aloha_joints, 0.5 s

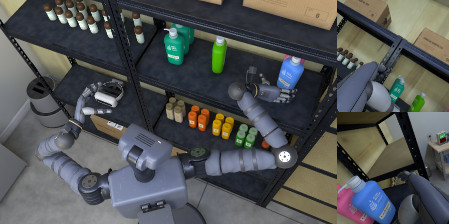R joints 56 112 -32 125 -139 115 -22, 308 -646 142, 58 -69 -43, -77 -64 1, 96, tips 15 -33 110, 21 126 111, 4 127 111, -13 127 108, -30 122 87. L joints 73 41 -6 143 67 -77 112, 348 90 273, 20 -97 -11, -92 -15 -37, 96, tips 15 12 123, 21 -106 124, 4 -106 125, -13 -107 122, -28 -104 102. Torso joints 886. Camera -379 -96 1288, 51 -4 -86, -22 -97 -8
[1.280, 0.710, -0.111, 2.498, 1.176, -1.340, 1.951, 1.00, 0.015, 0.012, 0.123, 0.021, -0.106, 0.124, 0.004, -0.106, 0.125, -0.013, -0.107, 0.122, -0.028, -0.104, 0.102, 0.975, 1.953, -0.557, 2.179, -2.419, 2.009, -0.388, 1.00, 0.015, -0.033, 0.110, 0.021, 0.126, 0.111, 0.004, 0.127, 0.111, -0.013, 0.127, 0.108, -0.030, 0.122, 0.087, 0.886]

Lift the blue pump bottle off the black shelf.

[1.286, 0.710, -0.111, 2.497, 1.179, -1.343, 1.954, 1.00, 0.015, 0.012, 0.123, 0.021, -0.106, 0.124, 0.004, -0.106, 0.125, -0.013, -0.107, 0.122, -0.028, -0.104, 0.102, 0.460, 2.063, -0.310, 2.056, -2.209, 2.004, -0.073, 1.00, 0.015, -0.033, 0.110, 0.021, 0.126, 0.110, 0.004, 0.126, 0.111, -0.013, 0.126, 0.108, -0.030, 0.123, 0.088, 0.885]
